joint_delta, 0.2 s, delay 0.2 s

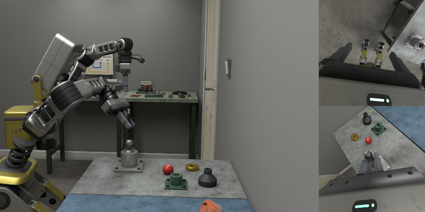R joints 137 49 -107 128 -97 103 107, 411 -251 981, 57 -43 -71, -60 -80 0, 13. L joints 151 15 -123 73 -32 100 -134, 402 89 1088, 0 0 -100, 0 -100 0, 110. Torso joints 224. Base. Camera 360 -1569 1294, 12 98 -18, 99 -12 1

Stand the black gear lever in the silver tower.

R471504478530467483536487 L500501500501500499500500 B500500500
